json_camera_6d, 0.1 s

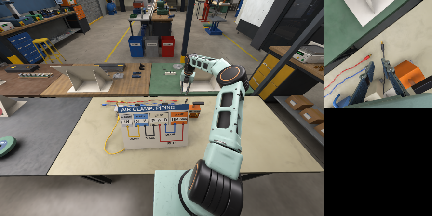R 185 -134 903, 0 62 79, 94 27 -21, 28. Base. Head 0 49. Camera 730, 0 -66 -75
{"arm": {"position": [0.185, -0.134, 0.903], "rotation": [0.343, -0.738, 0.582, 0.939, 0.269, -0.213], "gripper": 0.028}, "base": [0.000, 0.000, 0.000], "head": [0.000, 0.851]}

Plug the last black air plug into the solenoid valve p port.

{"arm": {"position": [0.217, -0.139, 0.923], "rotation": [0.373, -0.753, 0.543, 0.927, 0.281, -0.248], "gripper": 0.028}, "base": [0.000, 0.000, 0.000], "head": [-0.001, 0.851]}
